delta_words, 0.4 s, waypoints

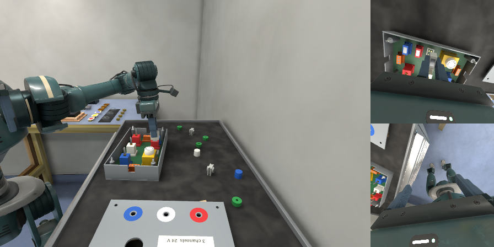R -387 156 314, 0 100 0, -71 0 -70, 110. L -99 280 613, 11 99 -1, 2 -1 -100, 14. Base. Camera 1457, 1 37 93, 100 -3 0

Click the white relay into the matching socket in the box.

R right 1 L left 7 down 26 away 6 tipaway 1 tipleft 1 close 8 B500500500
